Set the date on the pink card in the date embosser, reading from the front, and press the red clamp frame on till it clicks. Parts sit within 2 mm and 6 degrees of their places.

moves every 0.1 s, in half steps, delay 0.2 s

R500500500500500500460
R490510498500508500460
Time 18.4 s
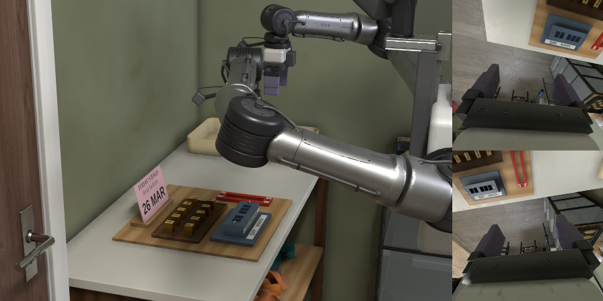C519 R534622731500600500527500596094e611589754 L511632643500600500527500596094e511597562

R474526494500522500460
R453542488500534500500
R438558484500542500460
R429568483500550500460
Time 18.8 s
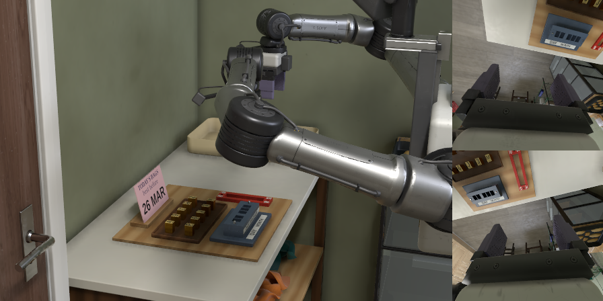C519 R530625730500600500538500593082e609590753 L511632643500600500527500596094e511597562

R426572482500556500466e432504471
R424572481499560502500
R424572481501562503500
R424572481502564501500
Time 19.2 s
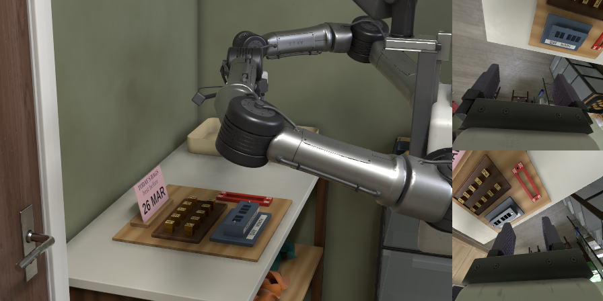C519 R512642726500600500574500567041e591591747 L511632643500600500527500596094e511597562

R424572481500564500500
R423572483499562502500
R425572483501562503500e428532448
R429576483502560501500
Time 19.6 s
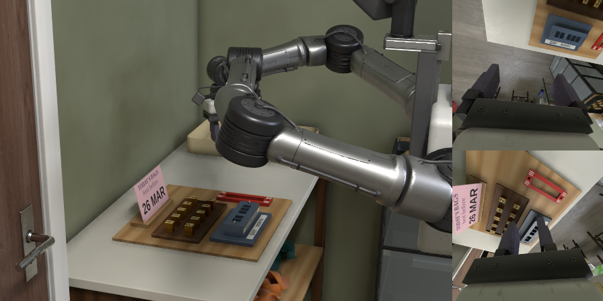C519 R498656723501600500595499530034e578596740 L511631643500600500527500596094e511597562

R438582484500554500500
R455586489499548502500
R472580493501540503500
R488568497502530501500e486550492
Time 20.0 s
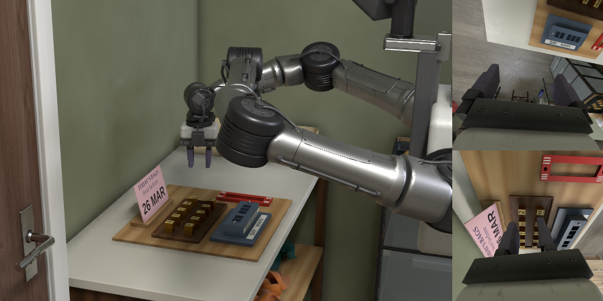C519 R483673719501600500599499488034e563605729 L511631643500600500527500596094e511597562

R496554500500516500500e494538498
R499538502499506502500e496524500
R500522500
R500512500500500500500
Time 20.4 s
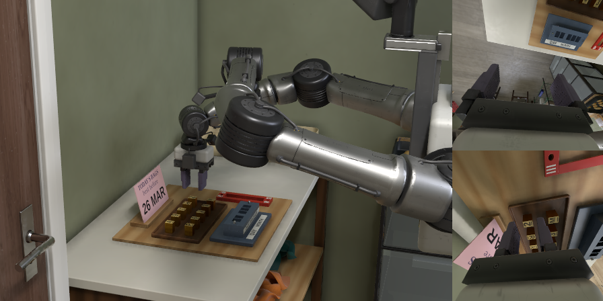C519 R481687719500600500595500469034e558616726 L511632643500600500527500596094e511597562

hold
hold
R500500500
hold
hold
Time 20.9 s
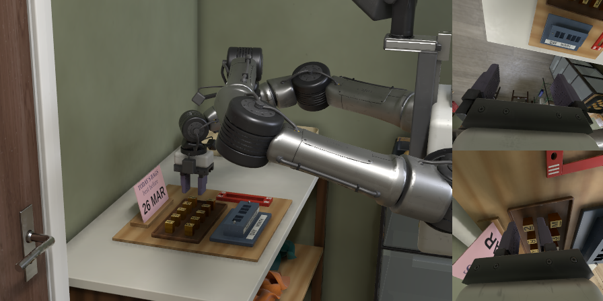C519 R480690719500600500595500469034e558618726 L511631643500600500527500596094e511597562

R500502500
R501510498500498500500
R499518497
R499522497500498500500
R500520500500498500480
R499512502
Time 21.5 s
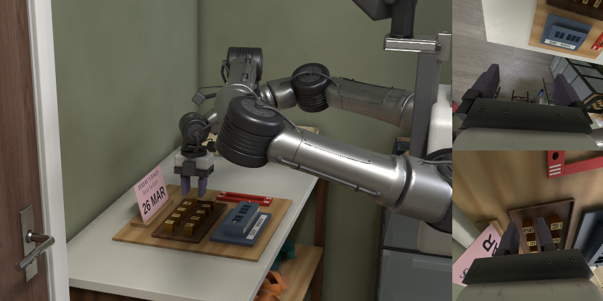C519 R480692719500600500595500470034e557619726 L511632643500600500527500596094e511597562

R499506502
hold
hold
R502500501500500500478
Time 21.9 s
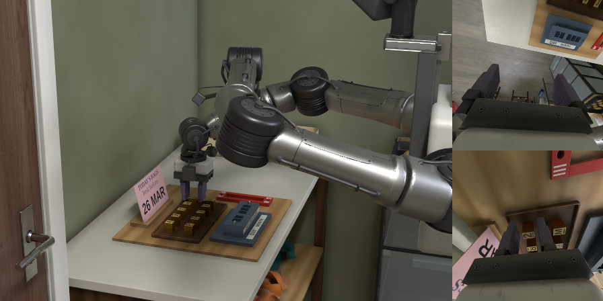C519 R480695719500600500596500471026e557621725 L511632643500600500527500596094e511597562

hold
hold
hold
R500482500
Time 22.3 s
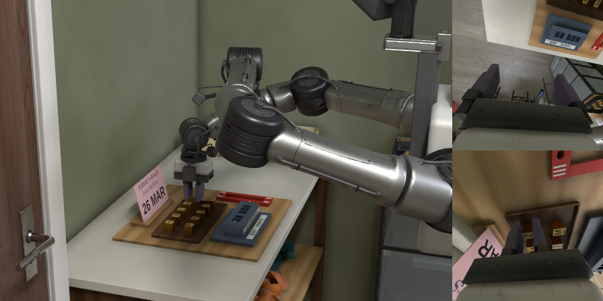C519 R480695719500600500596500471019e557621726 L511632643500600500527500596094e511598562

R500458500
R502432494
R512422481
R532442452
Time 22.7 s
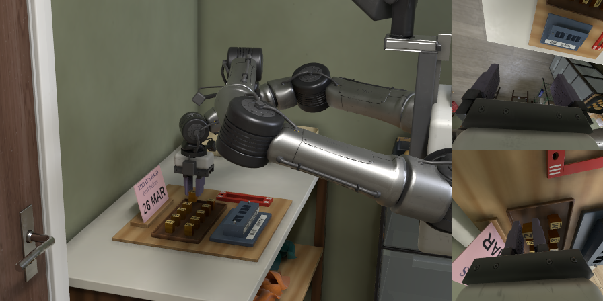C519 R481687718500600500596500471019e558616727 L511632643500600500527500596094e511598562

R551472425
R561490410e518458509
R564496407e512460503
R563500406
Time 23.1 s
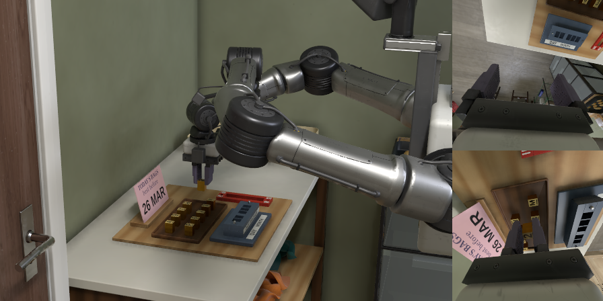C519 R490678704500600500596500471019e563606730 L511632643500600500527500596094e511598562

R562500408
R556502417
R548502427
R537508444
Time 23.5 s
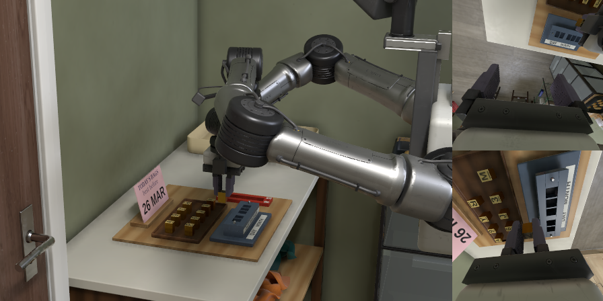C519 R503678684500600500596500471019e564599728 L511632643500600500527500596094e511597562

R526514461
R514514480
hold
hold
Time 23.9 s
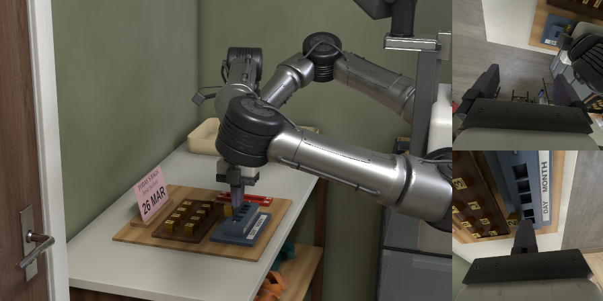C519 R509680675500600500596500471000e562599726 L511632643500600500527500596094e511597562

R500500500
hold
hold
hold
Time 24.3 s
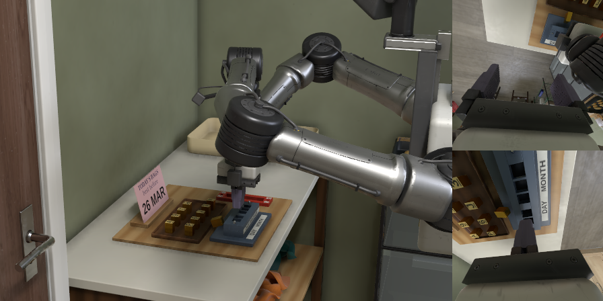C519 R509681675500600500596500471000e562599726 L511632643500600500527500596094e511597562

R500500500500500500534
hold
hold
hold
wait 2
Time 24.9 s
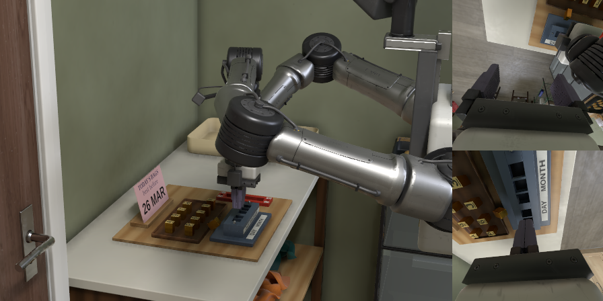C519 R509681675500600500596500471004e562599726 L511632643500600500527500596094e511597562

hold
hold
hold
hold
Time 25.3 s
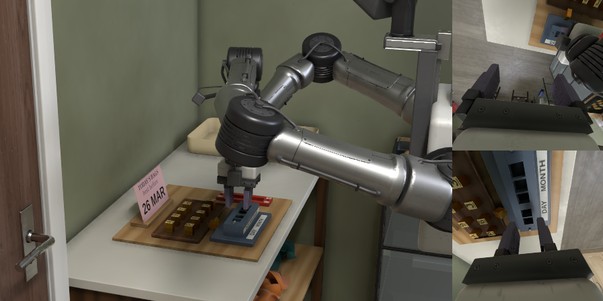C519 R509681675500600500596500471034e562599726 L511632643500600500527500596094e511597562

R495500502498488499496
R490500505496474499500
R482500508493458495500
R477498508490444494500
R477498510487438495500
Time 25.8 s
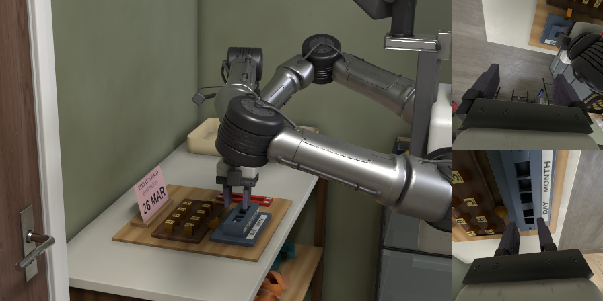C519 R508681675501600499598499480034e562600727 L511632643500600500527500596094e511597562

R477498510489436496500
R477500510490434494500
R476500508490434494500e485522488
R475500509489436496500e484520485
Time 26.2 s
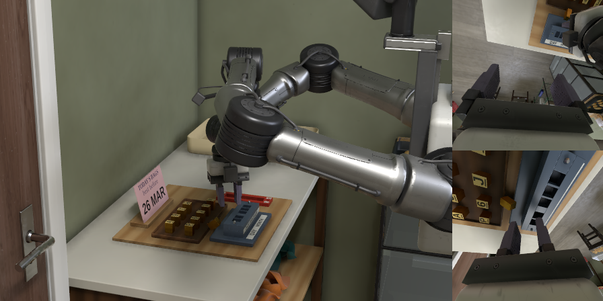C519 R503680678508599492595495531030e560609728 L511632643500600500527500596094e511597562

R474498511487436495500e483520483
R476498512488436493500e482524480
R477500510490434494500
R479506511489436496500
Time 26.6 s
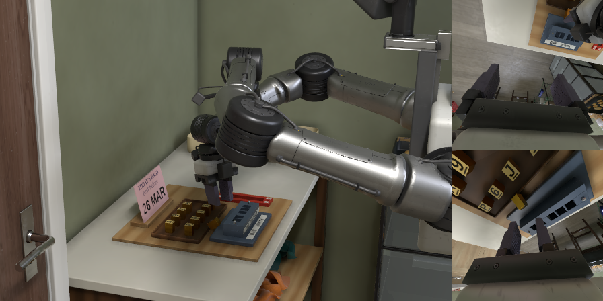C519 R497680680518598489569496573030e557613724 L511632643500600500527500596094e511597562

R481512510491444496500
R488528508494466498500
R495538502498488499500
R500534500
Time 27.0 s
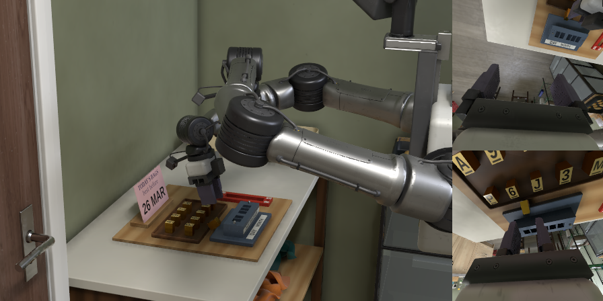C519 R493681682525596491534500594030e554618720 L511631643500600500527500596094e511597562

R500522500
hold
R500504500
R500502500
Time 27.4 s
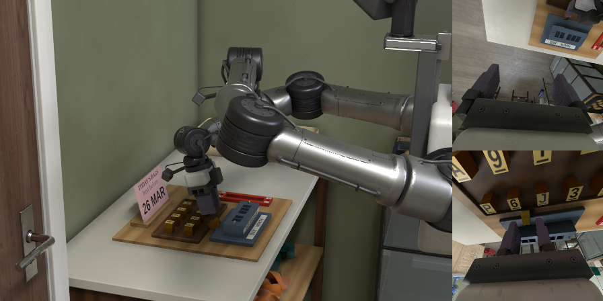C519 R493688683526596491529501596030e553622719 L511632643500600500527500596094e511597562

R500502500
hold
hold
R503510499
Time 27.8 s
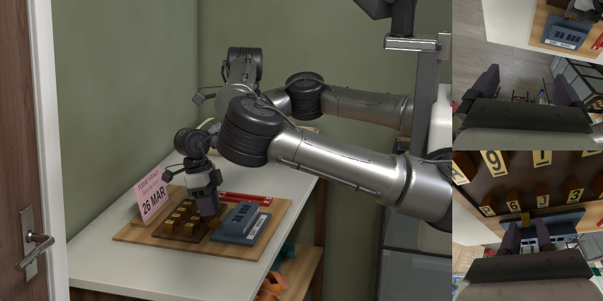C519 R493689683526596491529501596030e553622719 L511632643500600500527500596094e511597562

R506522496
R509528495
R507524494
R506518496
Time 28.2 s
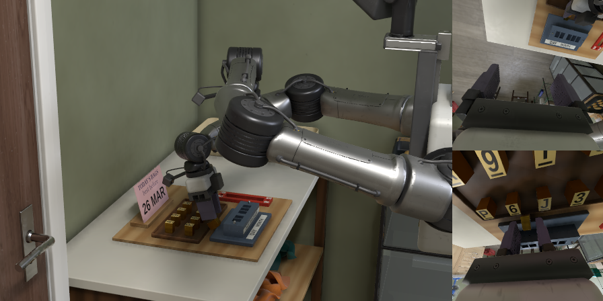C519 R494692682526596491529501596030e553624719 L511632643500600500527500596094e511597562

R503514497
hold
R500502500
R500500500500498500481
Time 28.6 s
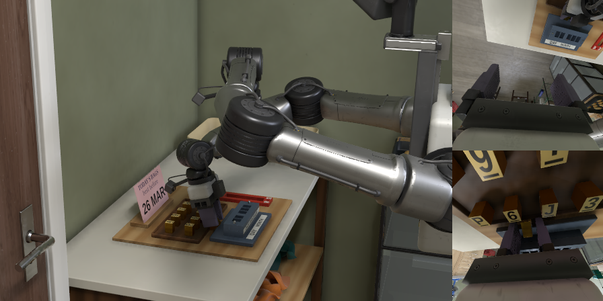C519 R494696681526596491529501596030e553626719 L511632643500600500527500596094e511597562

hold
R500500500500500500500
hold
hold
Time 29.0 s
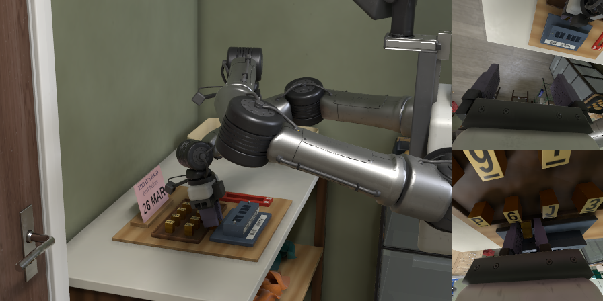C519 R494696681526596491529501596016e552626719 L511632643500600500527500596094e511597562

hold
R500500500500500500492
R500500500500500500492
R500500500500500500492
hold
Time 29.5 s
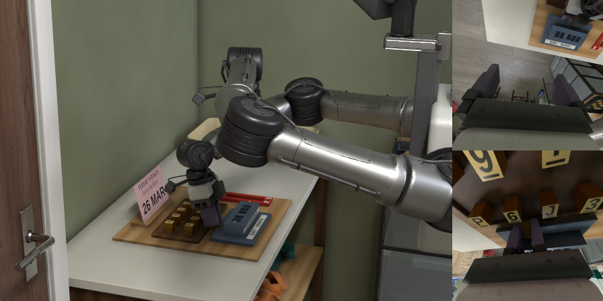C519 R494696681526596491529501596015e552626719 L511632643500600500527500596094e511597562

hold
R500482500
R500460500e503470503
R503438503
R509428510502500501500
R525442523503500510500
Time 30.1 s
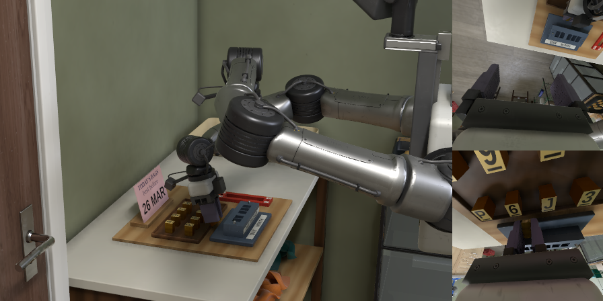C519 R495690681526596491529501596015e553621720 L511632643500600500527500596094e511597562

R544466536505500519500
R562486550507500526500
R570496558508500529500
R571500560510500530500e588474577
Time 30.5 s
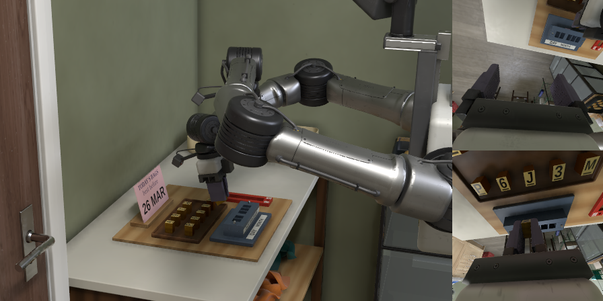C519 R502679687516599495529500596015e564613733 L511631643500600500527500596094e511597562

R570500558509500532500
R572498558508500529500
R574500559508500529500
R572500558510500530500
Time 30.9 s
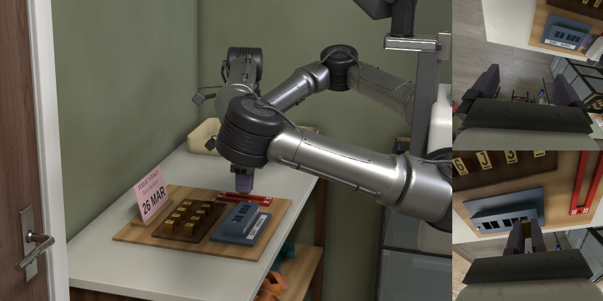C519 R517679700492600502529500596015e585609749 L511632643500600500527500596094e511597562

R568500557510500530500
R558514549507500526500
R547532540505500519500
R526554521505500510500
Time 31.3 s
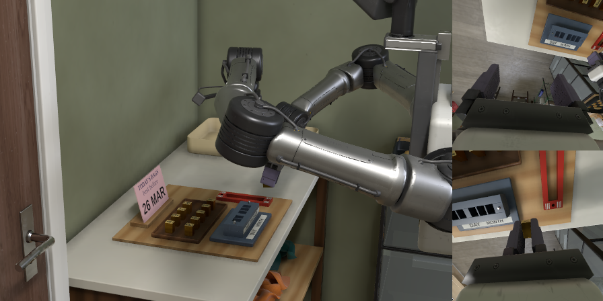C519 R531679711472596508529500596015e604612758 L511632643500600500527500596094e511597562

R510570508e496526500
R499566502e482520497
R499548502e488524497
R502530501e497522501
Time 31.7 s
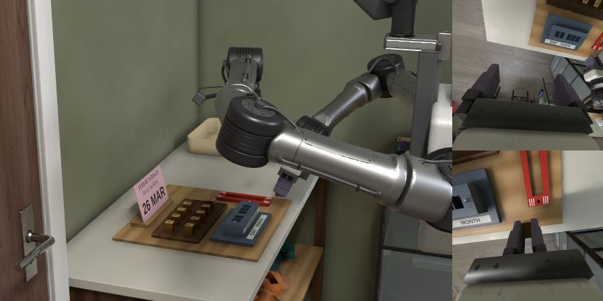C519 R538692716463592511529500596015e612620761 L511631643500600500527500596094e511597562

R503514499e500518500
R498504499
hold
hold
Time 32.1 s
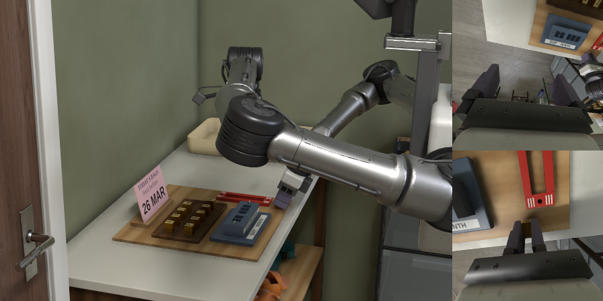C519 R538698716463592511529500596015e611623761 L511631643500600500527500596094e511597562

hold
R500500500500500500519
hold
hold
hold
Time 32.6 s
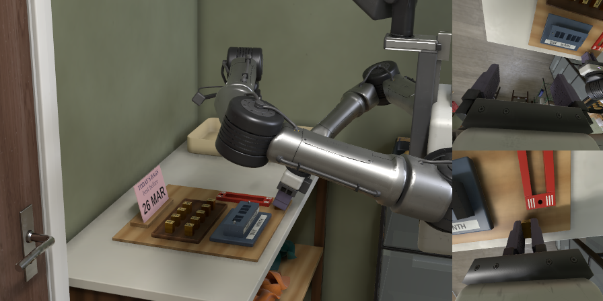C519 R538698716463592511529500596015e611624761 L511632643500600500527500596094e511597562

hold
hold
R500498500
R500488500
R502476501500500500496
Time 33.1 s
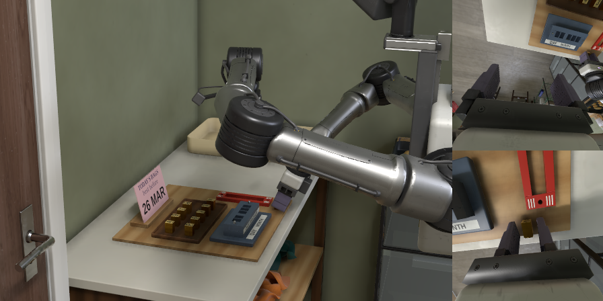C519 R538698716463592511529500596034e611624761 L511632643500600500527500596094e511597562

R500468500
R497468501499500497500
R495476502495500481500
R494484504490500464500
